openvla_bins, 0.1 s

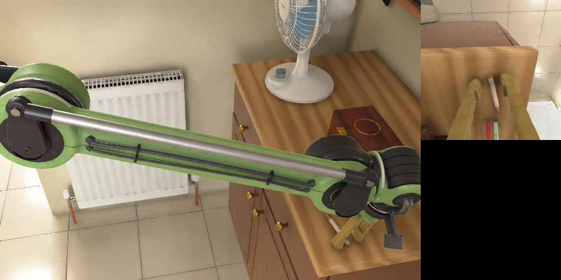R 289 204 921, -7 57 82, -93 26 -25, 32. Camera 784, 0 -75 -66

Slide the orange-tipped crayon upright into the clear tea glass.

127 129 129 128 128 128 57
